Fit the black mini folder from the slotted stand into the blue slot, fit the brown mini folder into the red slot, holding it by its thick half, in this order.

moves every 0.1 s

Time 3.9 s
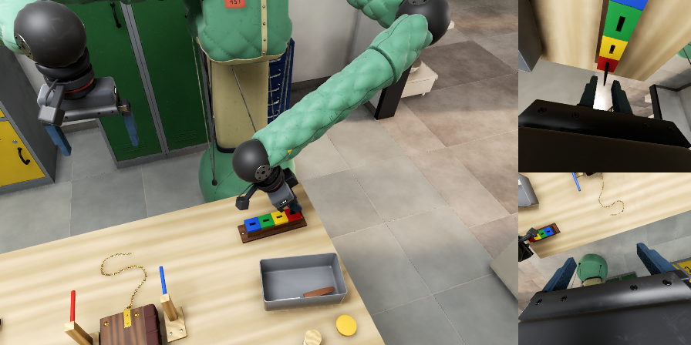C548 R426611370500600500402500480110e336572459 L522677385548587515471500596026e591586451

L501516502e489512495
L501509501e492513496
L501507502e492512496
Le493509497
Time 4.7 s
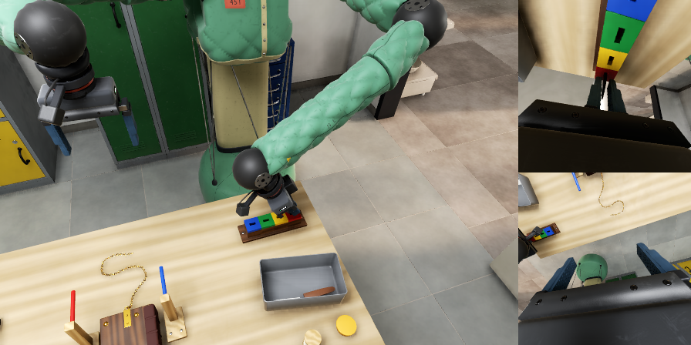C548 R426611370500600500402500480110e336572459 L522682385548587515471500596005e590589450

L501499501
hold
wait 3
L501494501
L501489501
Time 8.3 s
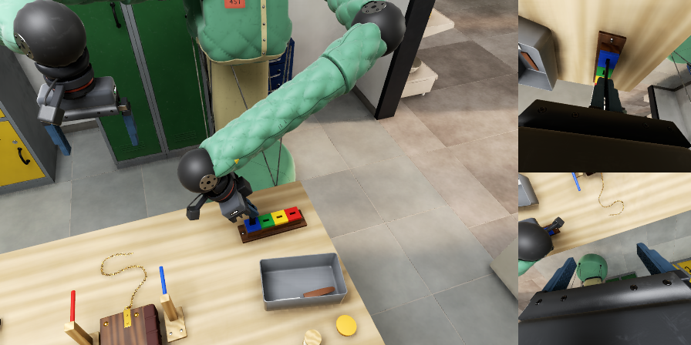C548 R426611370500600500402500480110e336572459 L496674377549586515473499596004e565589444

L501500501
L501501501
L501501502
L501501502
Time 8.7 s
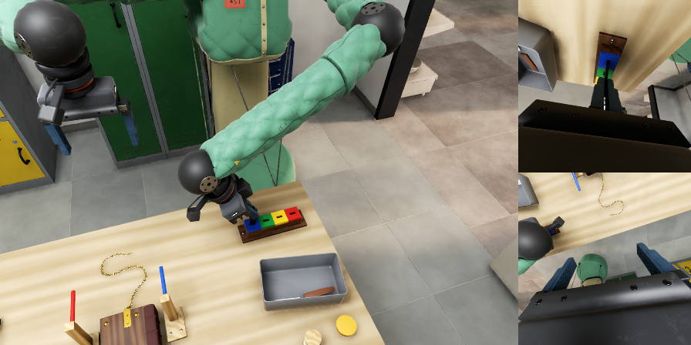C548 R426611370500600500402500480110e336572459 L496675377549586515473499596004e565589444

L501502501
hold
L500500501
hold
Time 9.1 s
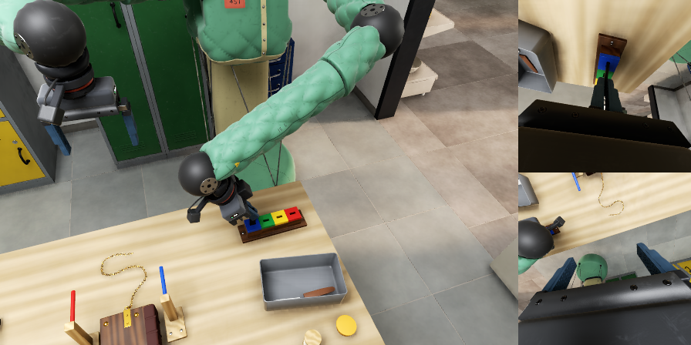C548 R426611370500600500402500480110e336572459 L496676377549586515473499596004e565590444

hold
hold
L501503502
L501507502500500499500
L501510502
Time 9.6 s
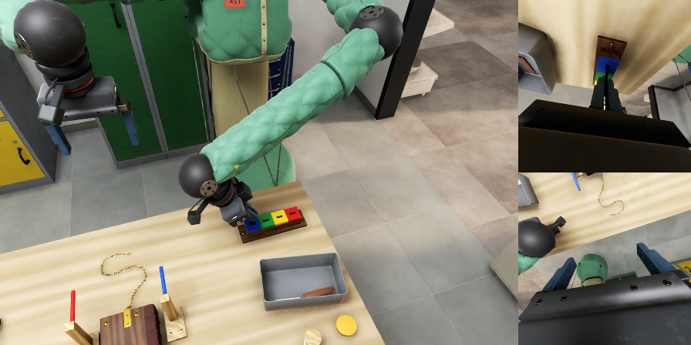C548 R426611370500600500402500480110e336572459 L496678377549586515473499596004e565591444

L501510501
L501508501
L501506502
L501503502
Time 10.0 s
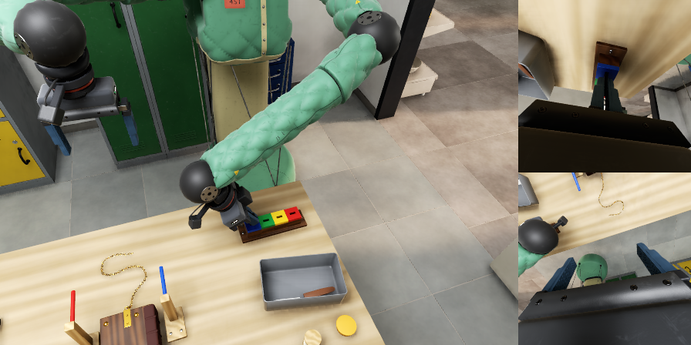C548 R426611370500600500402500480110e336572459 L496682377549586515473499596004e564594444

L501502501500500500520
hold
R501499501
hold
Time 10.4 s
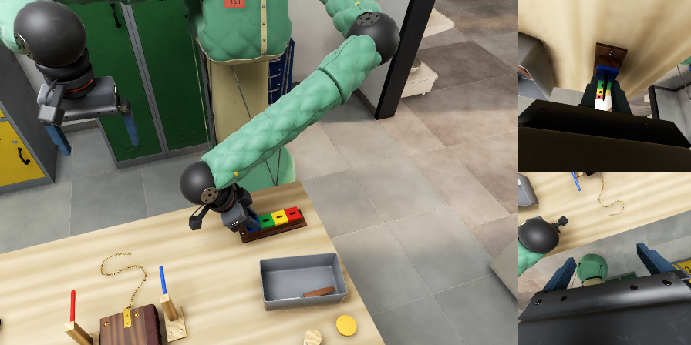C548 R426611370500600500402500480110e336572459 L496683377550585515473499596024e564595444

hold
hold
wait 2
L501487502e492499499
L501475501e495490501
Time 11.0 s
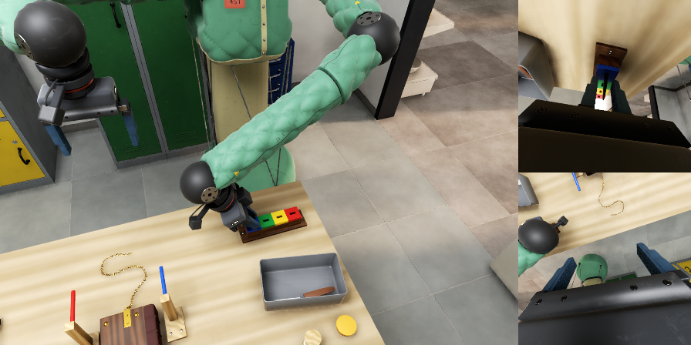C548 R426611370500600500402500480110e336572459 L496681377550585515473498596024e564593444

L502462499e496485501
L506459496499500501497e497478502
L518470483498499503500e500484502
L530487468497499504500e501501500
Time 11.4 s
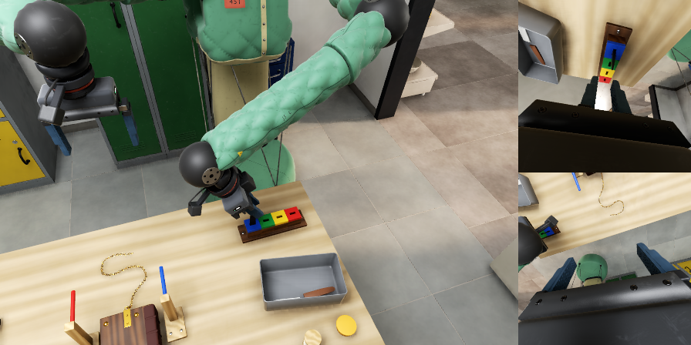C548 R426611370500600500402500480110e336572459 L499667373548587514473500596023e567583445

L537499460496500505500e504512499
L538503458495500505500e503516499
L539504457495500505500e501519499
L537504460495500505500e496520497
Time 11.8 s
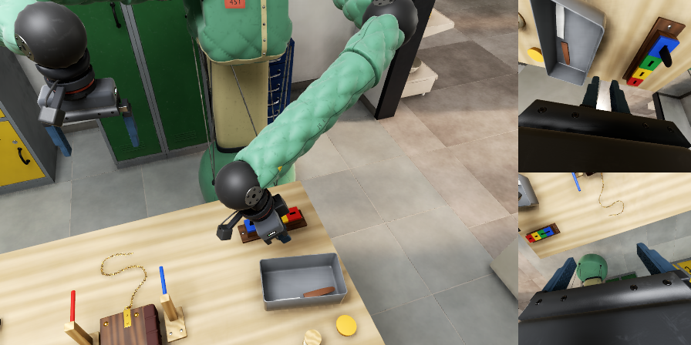C548 R426611370500600500402500480110e336572459 L514668355541591509472503596021e571586446

L536503461495500505500e493520497
L533504465495500504500e489522496
L526509473496500503500e487523497
L518514482497500503500
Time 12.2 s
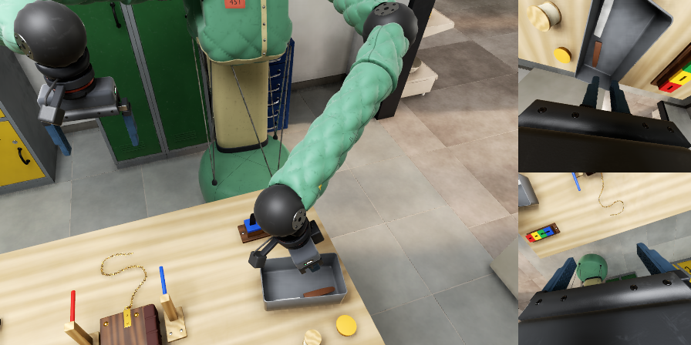C548 R426611370500600500402500480110e336572459 L528670340536593504471507595021e572590445

L509514491
L503509498
L500504501
hold
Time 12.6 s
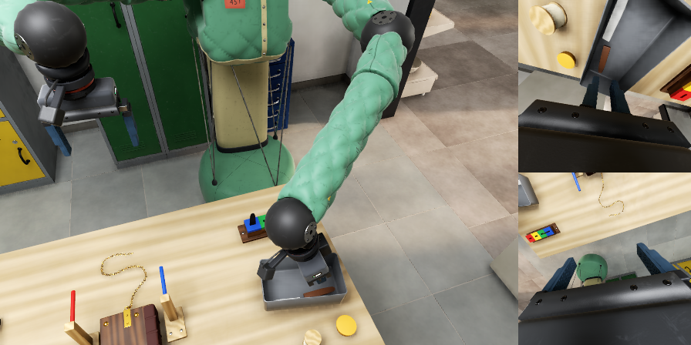C548 R426611370500600500402500480110e336572459 L530675337534594503471507595021e572594445

L501499502
hold
hold
hold
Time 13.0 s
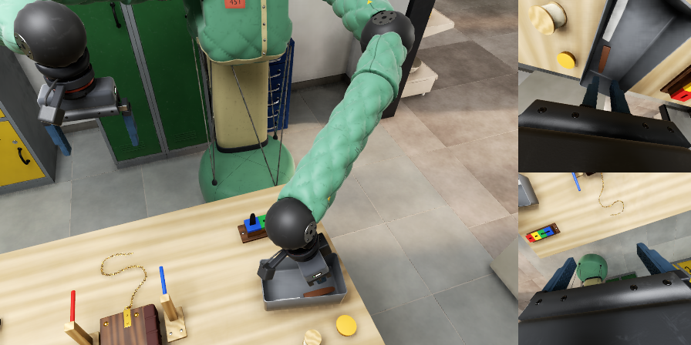C548 R426611370500600500402500480110e336572459 L530676337534594503471507595021e572594445

L501500501500501497500
L501503501501502494500
L501511501501502494500
L502519500501501495500
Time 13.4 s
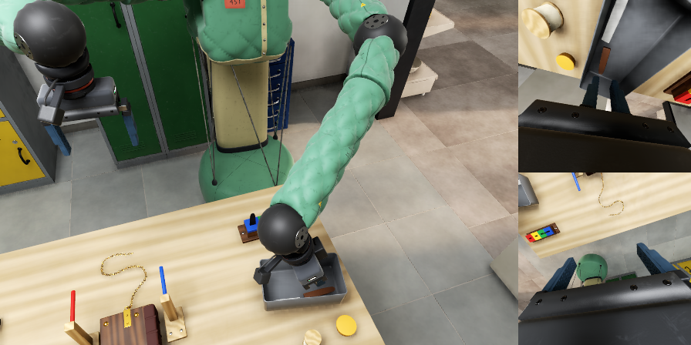C548 R425611370500600500402500480110e336572459 L530679337541591503474508596021e568596444

L503524499501501496500
L502525498e469527497
L502522498e471526497
L502514497
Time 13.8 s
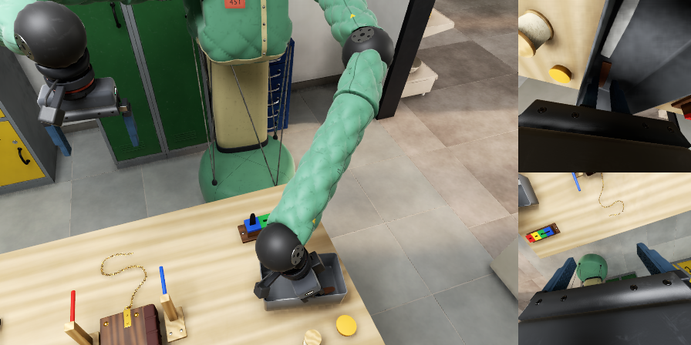C548 R426611370500600500402500480110e336572459 L531689335543590504474508596021e563602444

L501509499
L501506501
L501502501
hold
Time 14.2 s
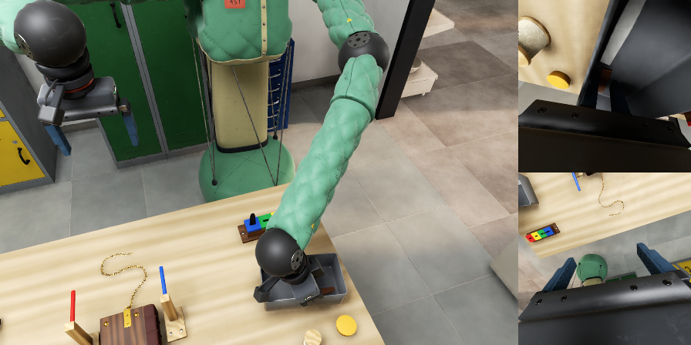C548 R426611370500600500402500480110e336572459 L531692335543590504475508596021e561605444

L501499502
L501499502500500500479
hold
hold
hold
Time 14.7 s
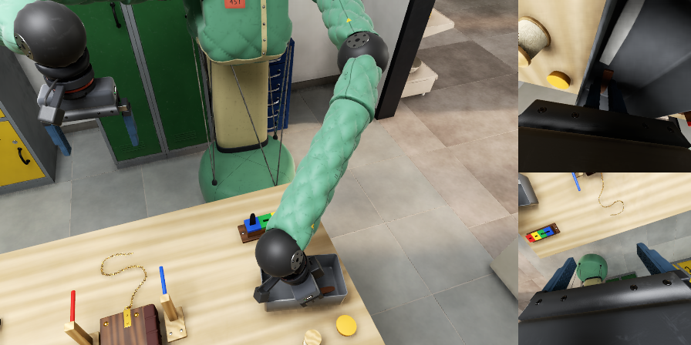C548 R426611370500600500402500480110e336572459 L531692335543590504475508596014e561606444

hold
hold
L501487505
L500474508
L500457508
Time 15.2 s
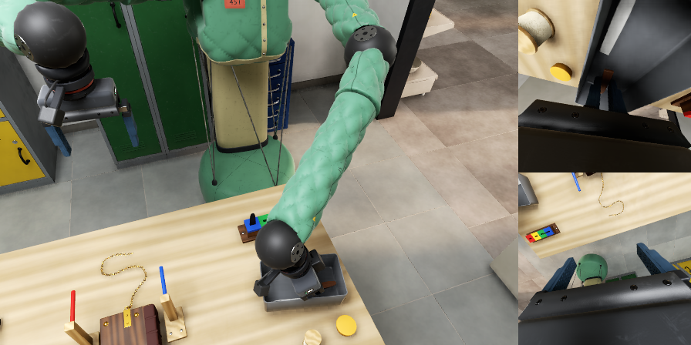C548 R426611370500600500402500480110e336572459 L531685336543590504475508596014e564602444

L499451507501503501500e499480501
L500453508503515500500e505476502
L499463512506529499500e513477504
L499479516508536498500e515483504
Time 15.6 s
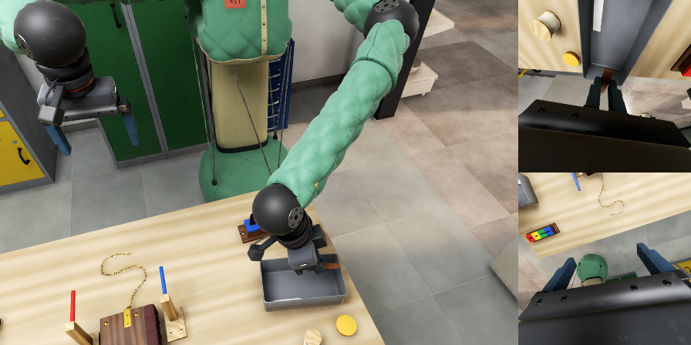C548 R425611370500600500402500480110e336572459 L530669340544590496503503600014e573588446

R502498501 L499489516509538497500e512488503
L498495516510538495500
R501498501 L497497515509538494500
L497499516509538493500e508494503
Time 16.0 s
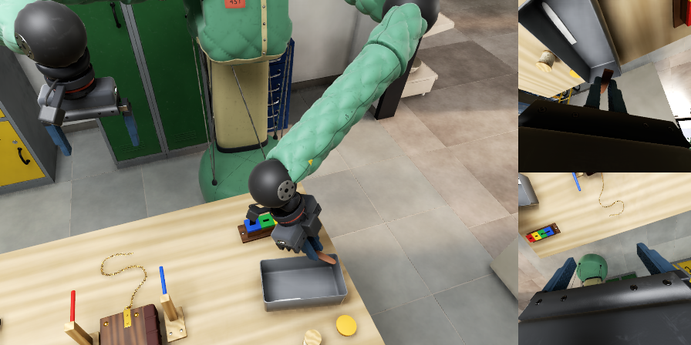C548 R426611370500600500402500480110e336572459 L529667346545588483555488582014e582580449

L498498516509537492500
L498496516509537490500
L498498516509536489500e504495502
L498498516510536488500e501491502
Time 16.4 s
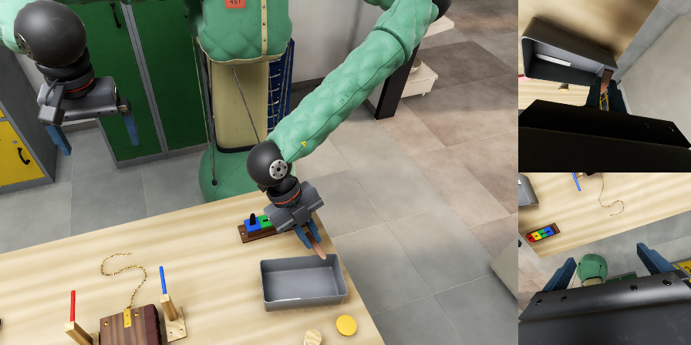C548 R426611370500600500402500480110e336572459 L528667352545584469586468539014e588574452

L497498516510535487500e499490502
L498497515509535485500e499490502
L498498516509535484500e498490502
L498497516509534483500e496488502
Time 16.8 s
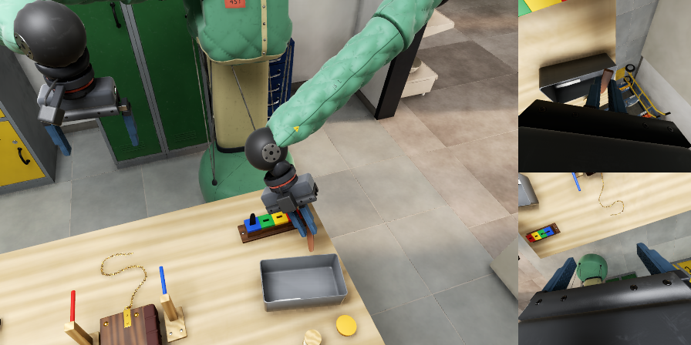C548 R426611370500600500402500480110e336572459 L526667359544579457584447488014e590566454

L497498517509534482500e495488502
L497497516509533481500e497496500
L498498516509532479500e503504500
L499498516508531478500e501501500
